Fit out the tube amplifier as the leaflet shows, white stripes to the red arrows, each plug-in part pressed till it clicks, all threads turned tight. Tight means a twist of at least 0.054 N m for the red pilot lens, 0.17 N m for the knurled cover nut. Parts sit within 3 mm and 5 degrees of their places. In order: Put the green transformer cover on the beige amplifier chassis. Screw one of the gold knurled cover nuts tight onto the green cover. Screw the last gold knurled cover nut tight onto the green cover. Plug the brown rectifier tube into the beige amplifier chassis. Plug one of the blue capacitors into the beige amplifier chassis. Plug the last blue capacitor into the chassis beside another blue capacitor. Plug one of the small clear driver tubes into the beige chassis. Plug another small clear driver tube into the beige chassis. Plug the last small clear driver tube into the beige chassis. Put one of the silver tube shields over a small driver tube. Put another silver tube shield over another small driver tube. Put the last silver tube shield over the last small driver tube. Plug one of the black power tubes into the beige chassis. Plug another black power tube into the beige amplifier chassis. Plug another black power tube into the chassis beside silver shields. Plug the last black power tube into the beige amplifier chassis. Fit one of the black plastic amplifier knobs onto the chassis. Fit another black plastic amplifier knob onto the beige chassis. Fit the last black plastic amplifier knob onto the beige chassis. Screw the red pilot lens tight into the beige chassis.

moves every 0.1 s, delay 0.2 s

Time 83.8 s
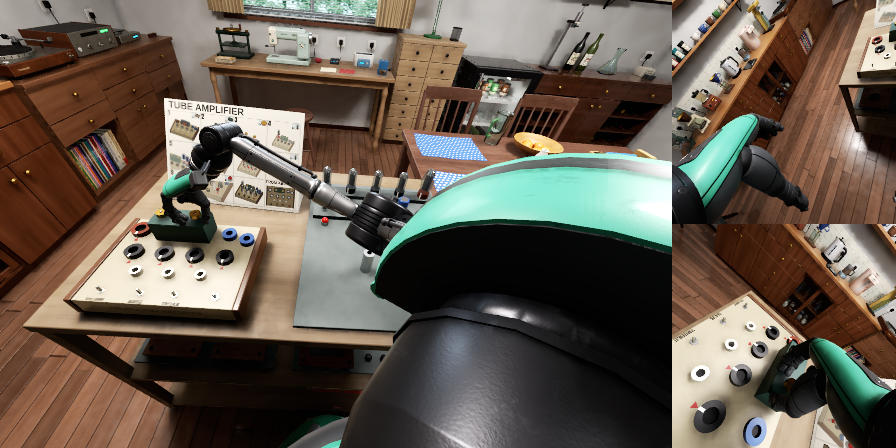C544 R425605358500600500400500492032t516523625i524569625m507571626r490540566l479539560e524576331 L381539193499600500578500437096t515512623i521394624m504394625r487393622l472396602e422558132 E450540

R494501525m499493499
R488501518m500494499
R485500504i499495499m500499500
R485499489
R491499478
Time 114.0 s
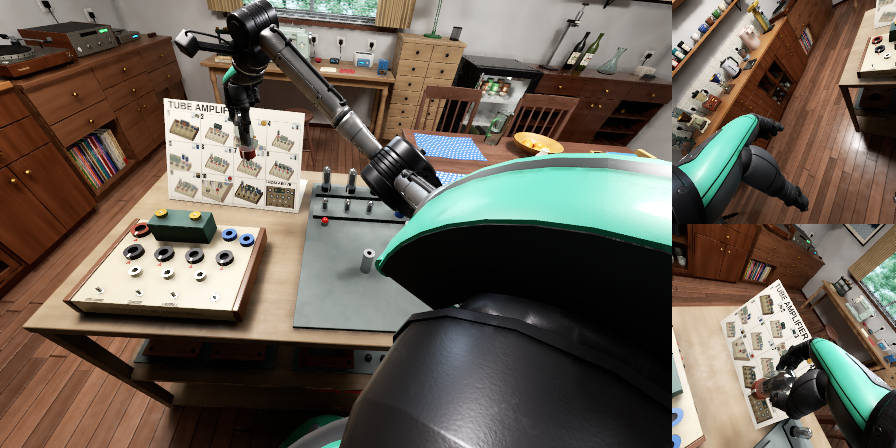C544 R443565394500600500442500581030t516524624i524568625m507569625r490543556l478542551e522557341 L381540193499600500578500437096t515512623i521394624m504394625r487393622l472396602e422558131 E450540

R452510478500496501500
R453512478500495500500
R453513477501495500500
R454515476501495501500
R455517476500495501500
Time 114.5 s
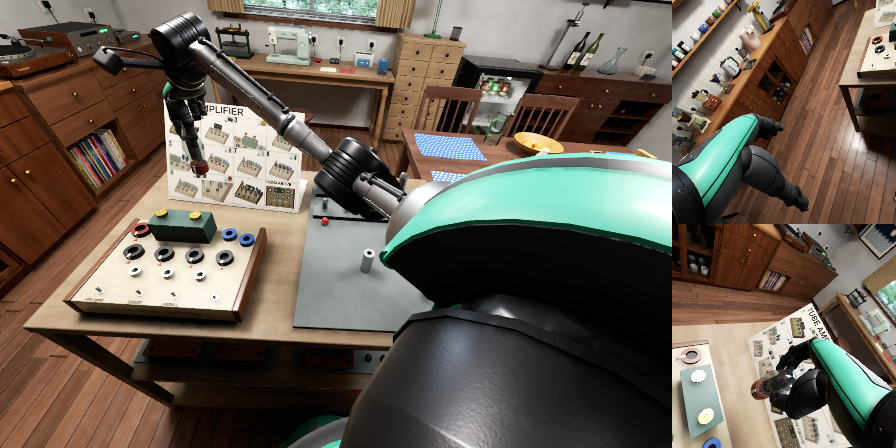C544 R417570382501600499435501576030t516524624i524568625m507569625r490543556l478542551e504556334 L381540193499600500578500437096t515512623i521394624m504394625r487393622l472396602e422558131 E450540

R457519476500496500500
R459522476500496501500
R461526477500495501500e476493483
R469528481501496501500
R477528486501497501500
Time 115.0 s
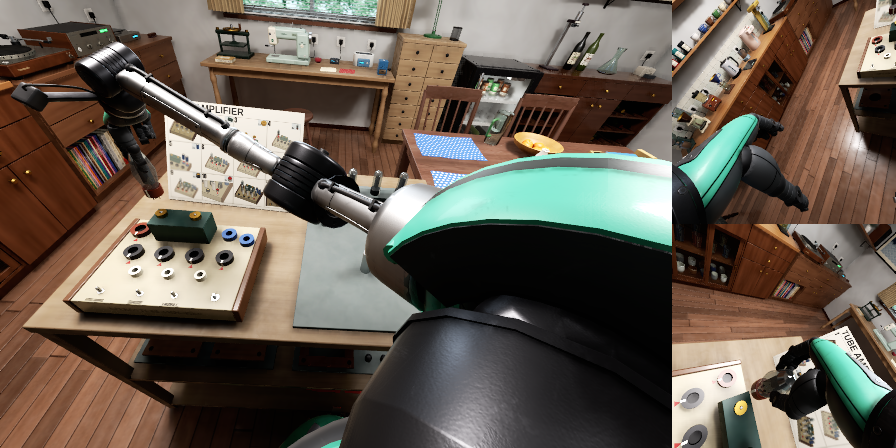C544 R393581369500600499428501570030t516524624i524568625m507569625r490543556l478542551e488553325 L381540193499600500578500437096t515512623i521394624m504394625r487393622l472396602e422558131 E450540

R486525491
R494519496500499501500
R499512499
R500505500t503534487i497482494
R500500500500500500500
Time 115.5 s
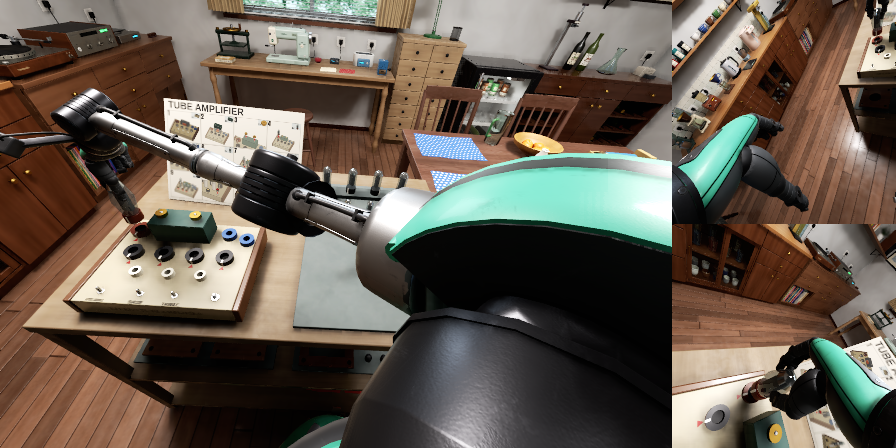C544 R384594363500600500425500566030t516524624i524568625m507569625r490543556l478542551e483554319 L381540193499600500578500437096t515512623i521394624m504394625r487393622l472396602e422558131 E450540

hold
hold
R501502500500499500500
R501504500501498500500
R500505499501498500500
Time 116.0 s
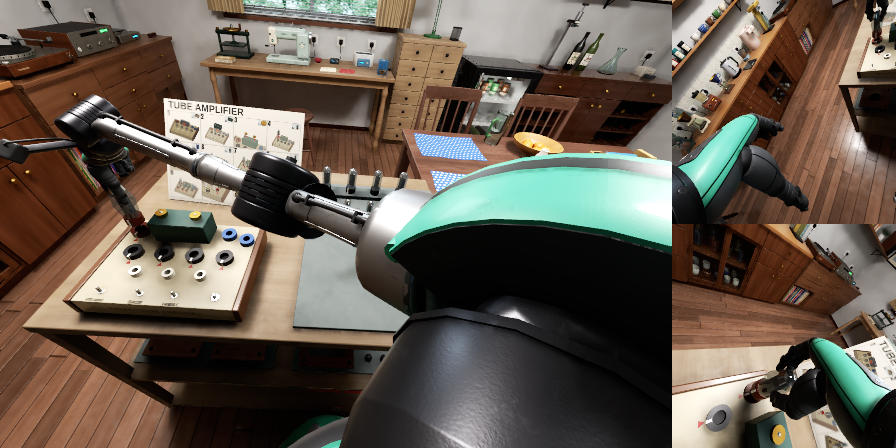C544 R384595363500600500425500566030t516524624i524568625m507569625r490543556l478542551e483554319 L381540193499600500578500437096t515512623i521394624m504394625r487393622l472396602e422558131 E450540

R500505499501498500500
R500504499
R500504500
R500504500
R501505500
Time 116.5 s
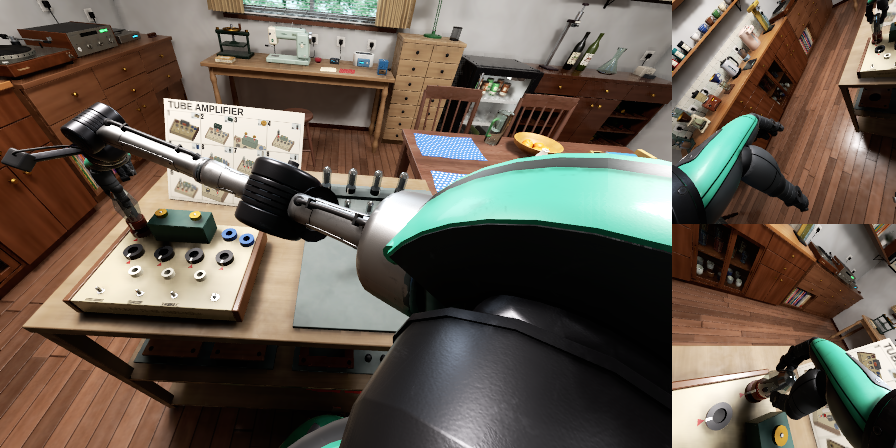C544 R384597363500600502423499564030t516524624i524568625m507569625r490543556l478542551e483556319 L381540193499600500578500437096t515512623i521394624m504394625r487393622l472396602e422558131 E450540

R501505500
R500505500
R500504499
R501506500
R501508501
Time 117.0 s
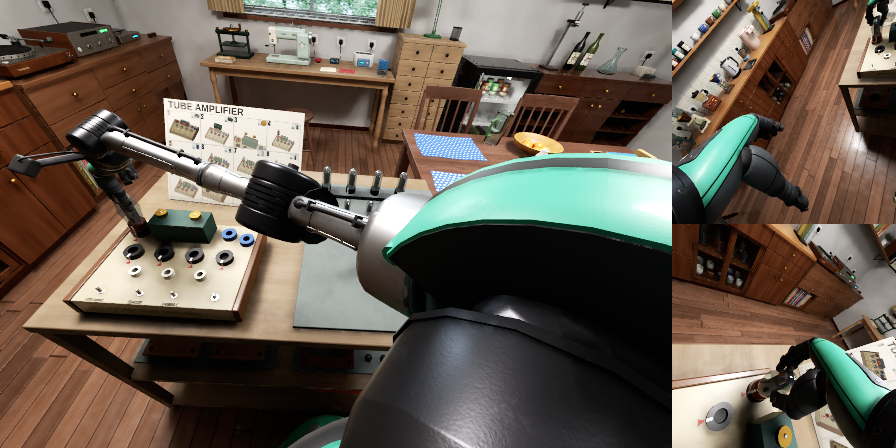C544 R384600363500600502423499564030t516524624i524568625m507569625r490543556l478542551e483557319 L381539193499600500578500437096t515512623i521394624m504394625r487393622l472396602e422558131 E450540

R501510501
R501512501
R501514501
R501516501
R502517501
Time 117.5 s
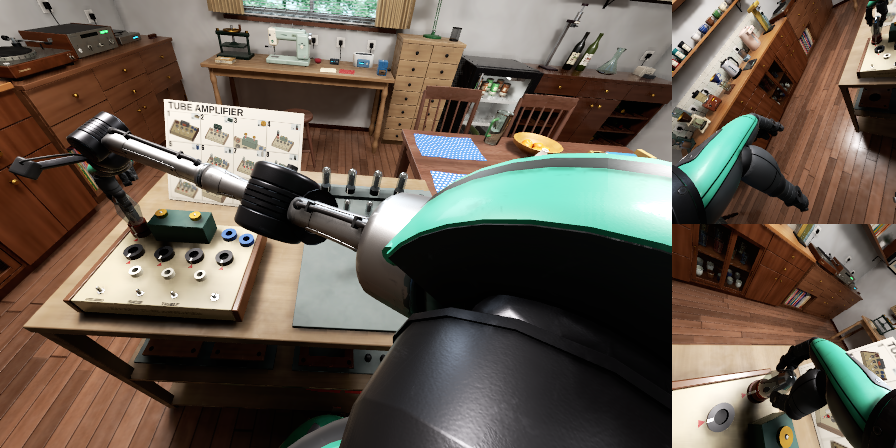C544 R383600363499600502423498564030t515523624i524568625m507569625r490543556l478542551e483557319 L381540193499600500578501437096t515512623i521394624m504394625r487393622l472396602e422558132 E450540

hold
hold
R501508501t502525493i498488497m499487496
R501502501t501508499i500496499m500496499
R501501501t500499500i500501500m500501500
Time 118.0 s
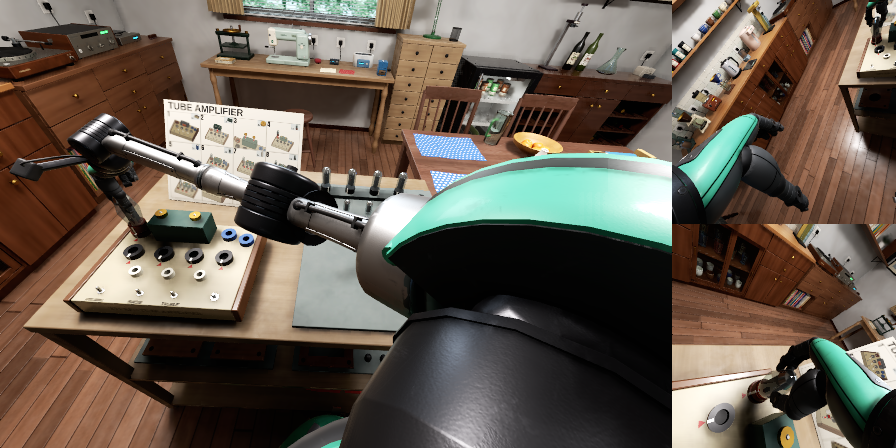C544 R383600363499600502423498564030t515523624i524568625m507569625r490543556l478542551e483557319 L381540193499600500578501437096t515512623i521394624m504394625r487393622l472396602e422558132 E450540

R501500501t500499500i500501500
R502495501t500499500i500502500m500502500
R501489501t500498500i500502500m500502500
R500481500t500495500i500506500m500506500r500499502l500499501
R500477499t500493500i500508500m500507500l501498503
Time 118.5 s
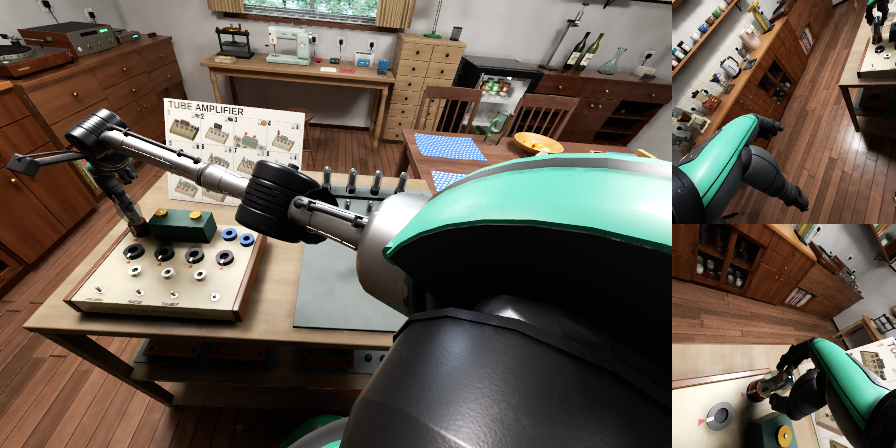C544 R384598363500600502423499564036t515520624i524570625m507571625r490543556l478542551e483556319 L381539193499600500578500437096t515512623i521394624m504394625r487393622l472396602e422558131 E450540

R500475500t500495500m500506500r500498506l501498505
R500477500t500498500r500499504l501499503
R500486500l501498503
R500495500r500500502l501499503
hold
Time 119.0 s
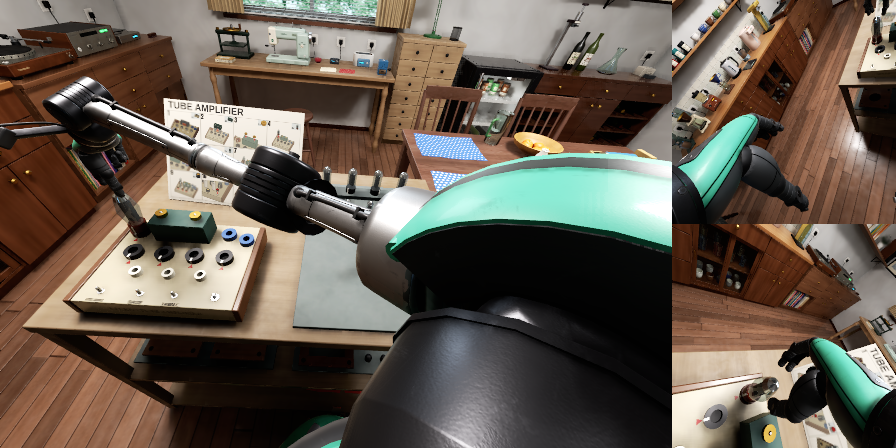C544 R384587363500600502423499564049t515514624i524578625m507579625r490541561l478540556e483552320 L381539193499600500578500437096t515512623i521394624m504394625r487393622l472396602e422558131 E450540

Rr500500502
R500499500r500500502l500500502 L500499500
R501494500r500500502e500494498 L501495500e498498503
R501486500r500500502e499487494 L501487499e496494506
R501478500e497479490 L501480499e496487506
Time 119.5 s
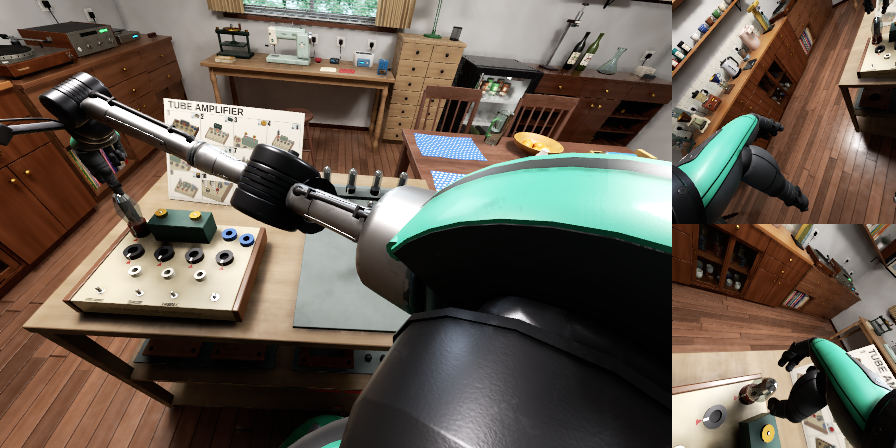C544 R384586363500600501423499564049t515514624i524578625m507579625r490541565l479539559e483552320 L381539193499600500578500437096t515512623i521394624m504394625r487393622l472396602e422558132 E450540

R501475499e496475489 L501475500e496481505
R500474499e496473490 L501474500e496479504
R500480500e497475492 L500480500e499483503
R500484500e498477492 L500483501e500485502
R500483501e498475492 L500481501e500484502
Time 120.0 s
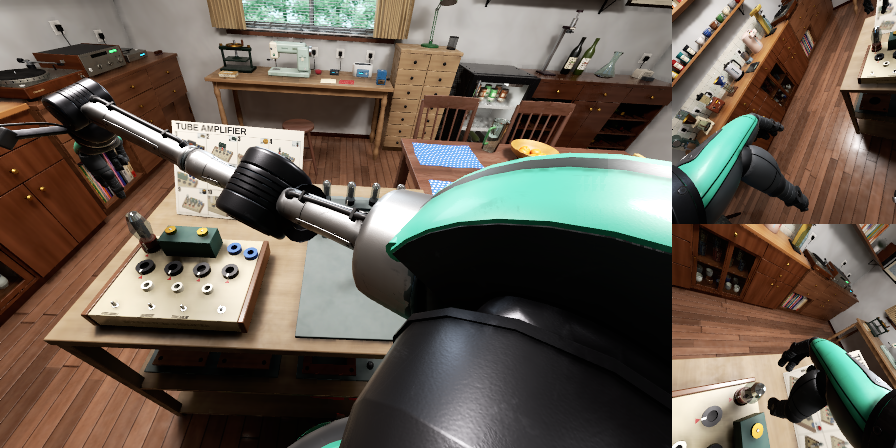C542 R381584365500600501423499564049t515514624i524578625m507579625r490541566l479539560e478551318 L378538196499600500578500437096t515512623i521394624m504394625r487393622l472396602e416560137 E450540

R500482500e498473492 L500481501e500483503
R500481500e497471492 L500481500e500483504
R500483499e497471491 L500482500e500485504
R500489500e497472491 L499487501e501490506
Re497483494 Le500497506
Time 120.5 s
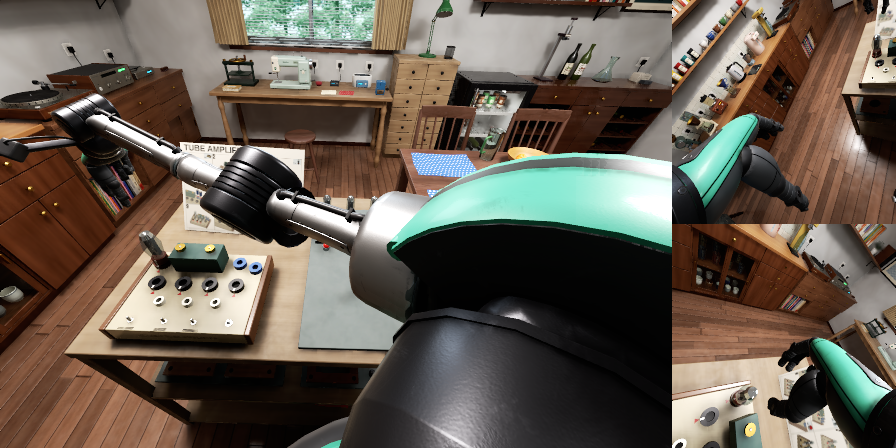C541 R378587367500600501423499564049t515515624i524578625m507579625r490541566l479539560e474548315 L376540198499600500578500437096t515512623i521394624m504394625r487393622l472396602e414563141 E450540

hold
hold
hold
hold
R508497501500501500500t500498500i499503500m500502500
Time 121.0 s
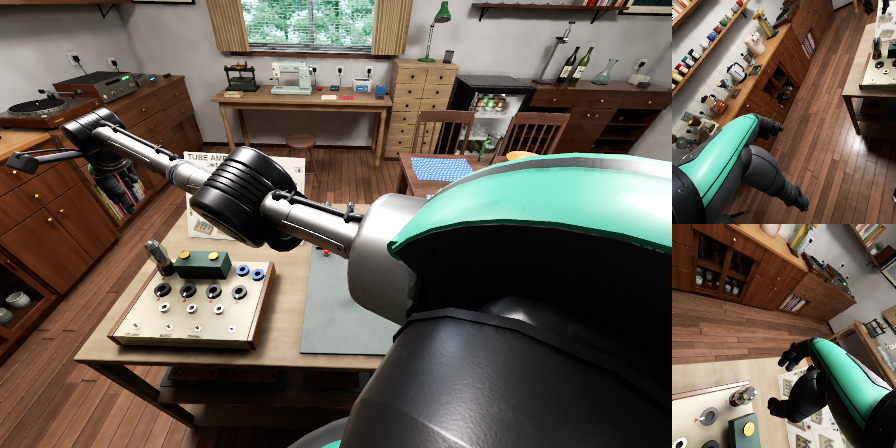C541 R378589367500600501423499564049t515515624i524578625m507579625r490541566l479539560e473545314 L375542198499600500578500437096t515512623i521394624m504394625r487393622l472396602e414564142 E450540

R517497503t500496500i499505500m500505500
R527500506500502500500
R535500508499503500500
R544501509499503500500
R550502510500503500500e541534517
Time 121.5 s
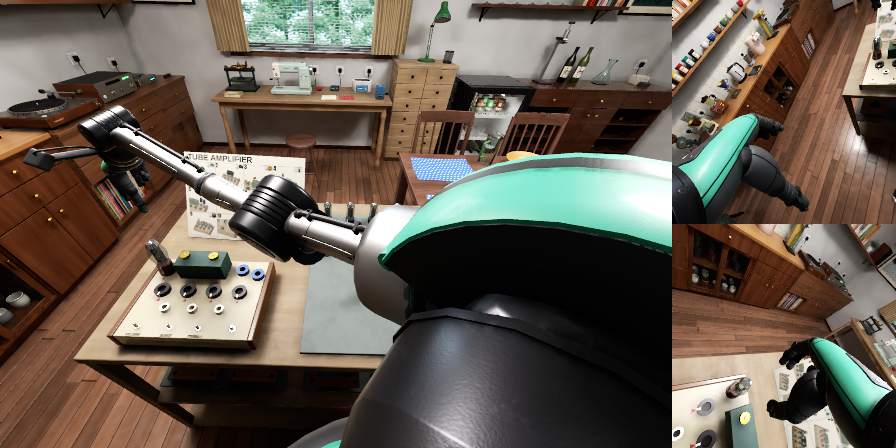C541 R388589369499600501425499566057t515511624i523583625m507583625r490541566l479539560e482561320 L375542198499600500578500437096t515512623i521394624m504394625r487393622l472396602e413564142 E450540

R553503510500503499500e543529516
R553503510499503499500
R553504510499504499500
R553504510499504499500
R553504510499504499500
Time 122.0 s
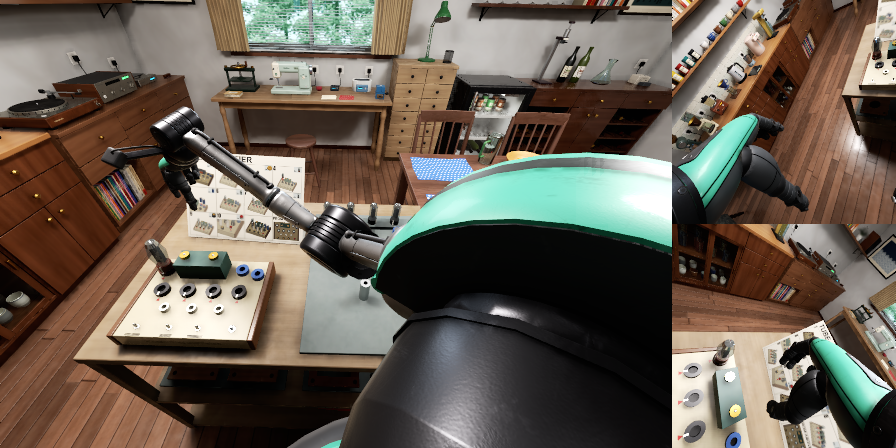C541 R416590375499600502429498571058t515511624i523583625m507584625r490541566l479539560e505577326 L375541198499600500578500437096t515512623i521394624m504394625r487393622l472396602e413564142 E450540

R554505511499504500500
R554505511499503500500
R553505510500503499500
R553506510500504499500
R553506510499504499500
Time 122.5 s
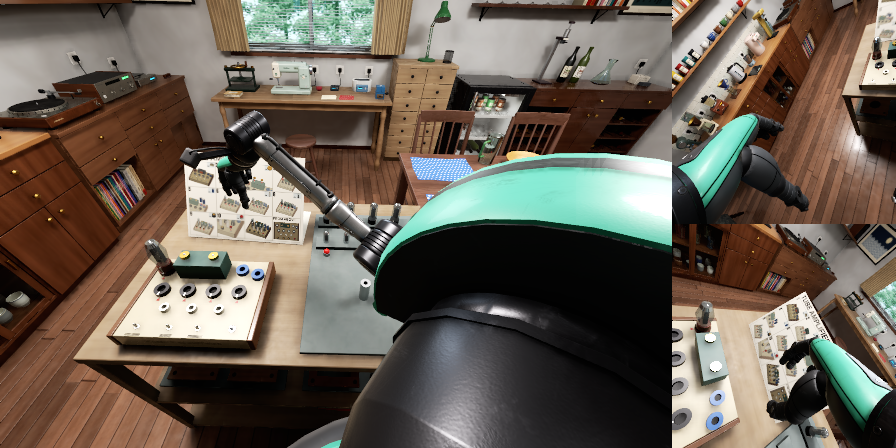C541 R447594381499600502435498576058t515511624i523583625m507584625r490541566l479539560e528585327 L375541198499600500578500437096t515512623i521394624m504394625r487393622l472396602e413564142 E450540

R553506510499504500500
R553507511500503500500
R553507511500503499500
R552507510499504499500
R552508510499504499500
